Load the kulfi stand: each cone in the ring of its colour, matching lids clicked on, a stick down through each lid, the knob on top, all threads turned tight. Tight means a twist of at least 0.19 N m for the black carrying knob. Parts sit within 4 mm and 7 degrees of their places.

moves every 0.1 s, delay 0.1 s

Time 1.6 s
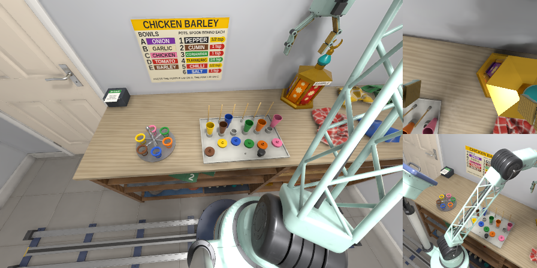C555 R633577436500600500600500507176e589458332

hold
R499495498
R498488496
R493485486
R488489473500500500460
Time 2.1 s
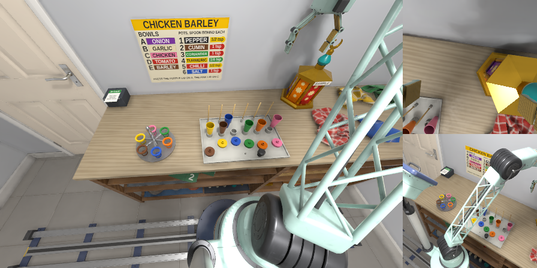C555 R632573435500600500600500507176e588458331

R483497460500500500460
R480506454500500500460
R479513452499500500460
R479517453499500501460
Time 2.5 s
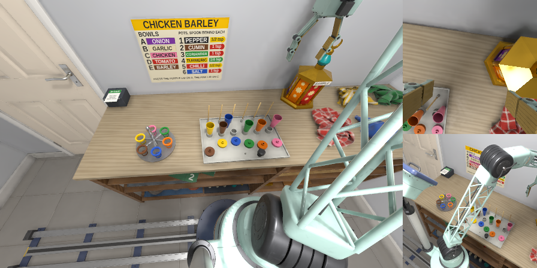C555 R625574418501600501600499507136e583449317

R480520454499500501460
R480522454498500501460
R480524455498500501460
R481527457498500501473
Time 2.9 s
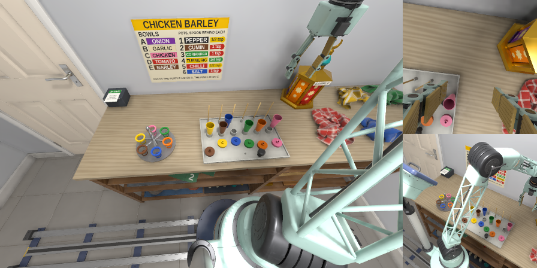C555 R616583398501600501600499507084e577441303

R483530459
R484534463
R486538467
R488540473
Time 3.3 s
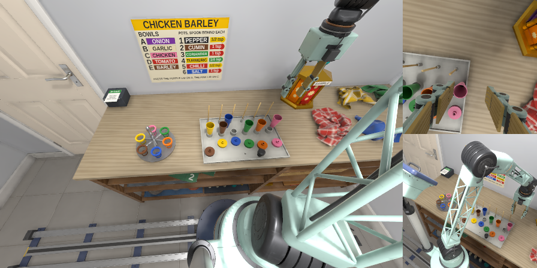C555 R609597381500600501600500507064e573438295

R492539481
R495534489
R497526494
R499517498
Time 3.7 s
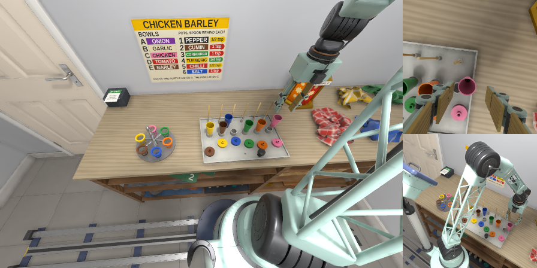C555 R606613373500600500600500507064e575440299

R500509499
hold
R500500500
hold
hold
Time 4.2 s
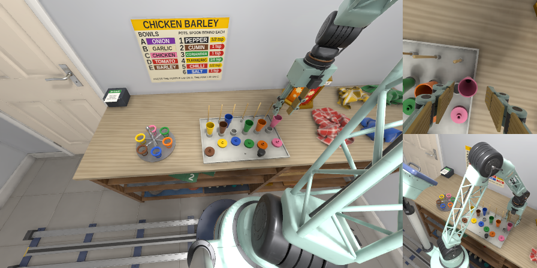C555 R606616373500600500600500507064e577441303

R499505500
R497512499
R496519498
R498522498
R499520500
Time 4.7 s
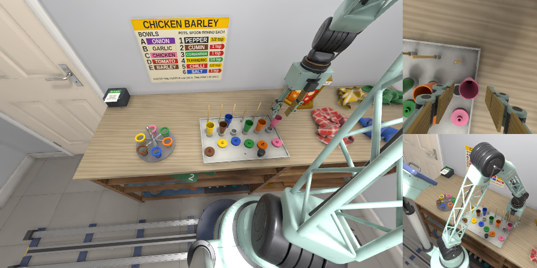C555 R605620373500600500600500507064e578443306

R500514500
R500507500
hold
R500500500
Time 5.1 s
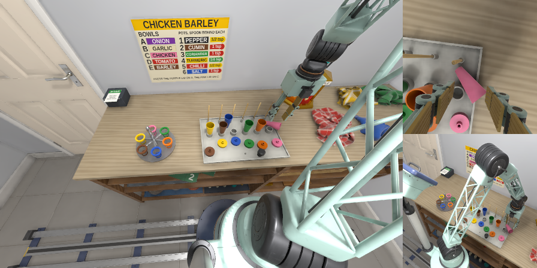C555 R605628373500600500600500507064e580445311

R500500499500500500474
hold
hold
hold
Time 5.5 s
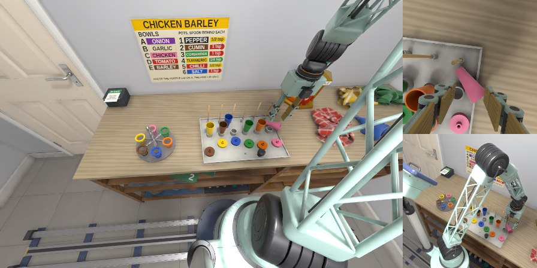C555 R605628372500600500600500507052e580445311

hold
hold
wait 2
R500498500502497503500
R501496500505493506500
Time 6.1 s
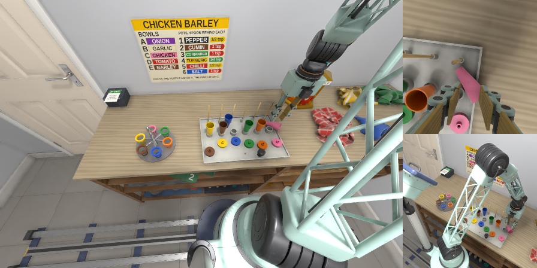C555 R605628372499600500600501508038e580445311

R502493499507491509500
R502493498508490510523
R504494498508489510500
R505494498509489510500
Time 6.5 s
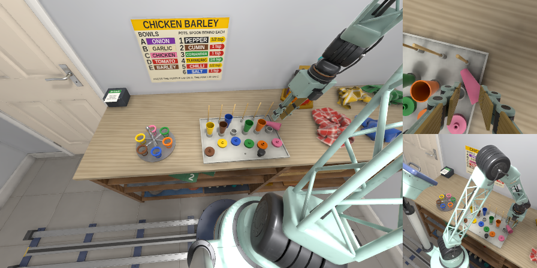C555 R605625372486599509597511522043e584444306

R506496498509489510500
R507498497510489510500
R508501497511489509500
R508502496511490509500
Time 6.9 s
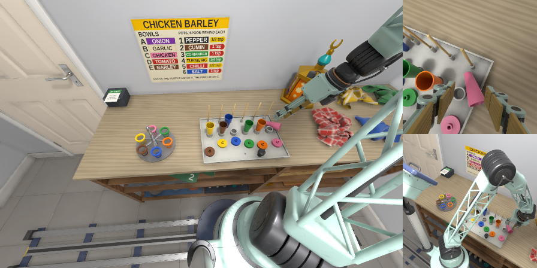C555 R608623371470594519590520540061e593445303

R508503496511490509500
R508505497512490508500
R507504497512490508500
R507504497512490508500
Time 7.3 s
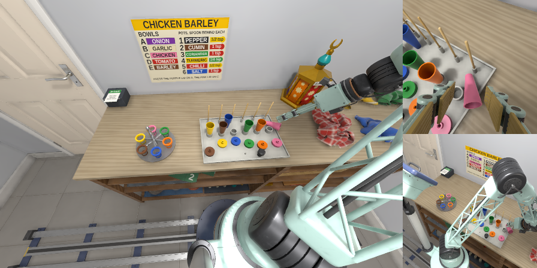C555 R611625370458586528581522554061e606449303

R507505497513491508500
R507505496513492507500
R505504497511494505500
R504502498507496504500
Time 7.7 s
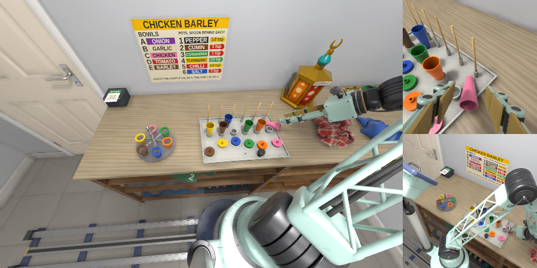C555 R614626368444575536570519569061e622457305

R502501499504498502500
hold
R499500500
hold
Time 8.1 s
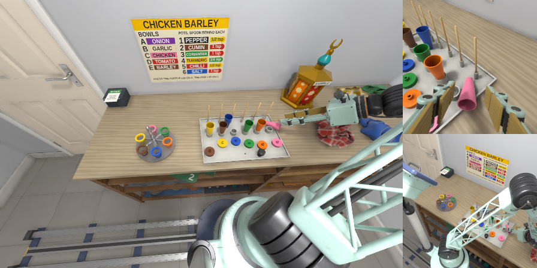C555 R615627368440570539567516573061e628460305

hold
R499505499
R498512498
R497520497
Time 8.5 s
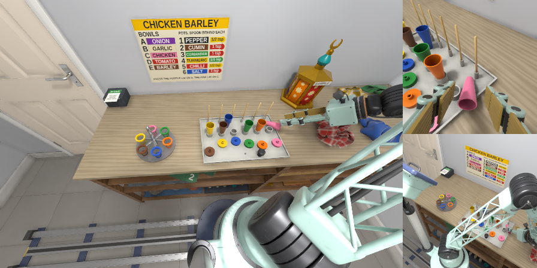C555 R615628367440570539567516573061e628460305

R497525497
R497524497
R498520498
R499514498
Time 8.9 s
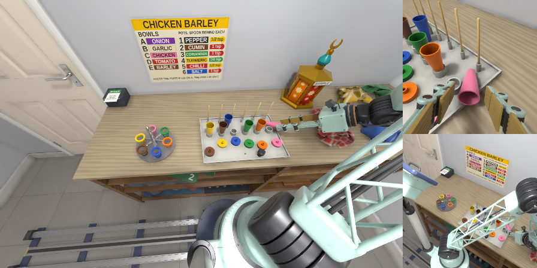C555 R614638366440570539567517573061e634466310

R500509499
R499504499
hold
hold
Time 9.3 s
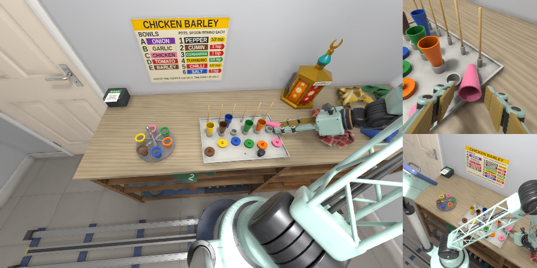C555 R613642366440570539567516573061e637469312

R500500499500499500476
hold
hold
hold
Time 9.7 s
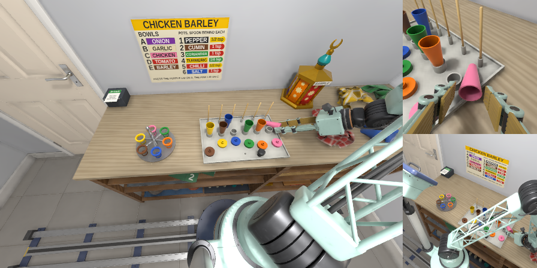C555 R613642366440570539566516573053e637469312

hold
hold
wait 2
R500491501500500500490
R500483500499500499500
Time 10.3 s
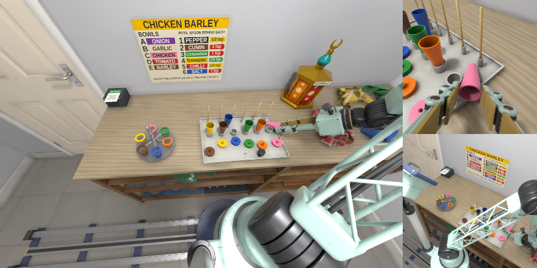C555 R613642366440570539566516573044e637469312

R499481500496499494500
R499484501493498488500
R498486501491498484500
R499487500491498482500
